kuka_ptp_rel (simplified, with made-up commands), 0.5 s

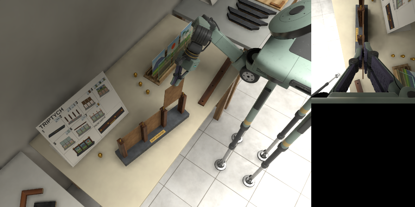R joints -3 116 -50 95 -74 99 34, 456 430 349, 12 48 -87, 97 -23 1, 2. Torso joints 606. Base. Camera 89 1081 1360, 31 -42 -85, -80 -59 0

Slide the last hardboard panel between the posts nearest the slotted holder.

PTP_REL {A1 1.26, A2 -6.75, A3 -5.15, A4 9.52, A5 -3.65, A6 -4.09, A7 3.58}
GRIP(0.0)
